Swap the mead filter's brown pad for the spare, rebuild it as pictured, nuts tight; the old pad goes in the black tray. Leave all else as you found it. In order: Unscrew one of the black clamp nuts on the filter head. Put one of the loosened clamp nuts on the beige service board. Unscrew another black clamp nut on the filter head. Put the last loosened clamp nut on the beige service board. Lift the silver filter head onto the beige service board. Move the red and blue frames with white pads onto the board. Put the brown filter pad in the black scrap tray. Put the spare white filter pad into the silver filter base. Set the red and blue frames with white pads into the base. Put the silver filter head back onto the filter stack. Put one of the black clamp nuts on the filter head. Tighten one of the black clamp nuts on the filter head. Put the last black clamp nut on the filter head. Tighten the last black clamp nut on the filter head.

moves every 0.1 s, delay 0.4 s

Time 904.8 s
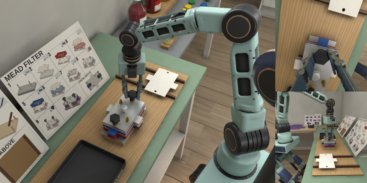C547 R497725456500600500597500525035e572622426

R501500500500488500500
hold
hold
hold
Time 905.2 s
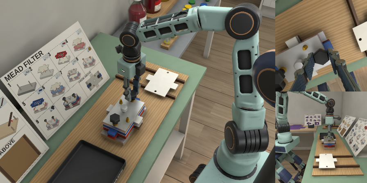C547 R497725456500600500556500583046e576625431

R500500500500525500500
R500500500500550500500
R499500500500558500500
R499500500500559501500
R500500500500558501500
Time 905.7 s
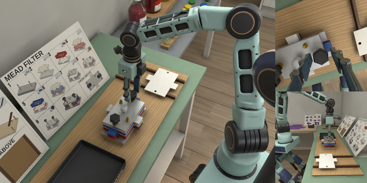C547 R497725456500600500559500581052e575624430

R501500500500559500500
R500500500500558500500
R499499500500558500500
R500500500500559500500
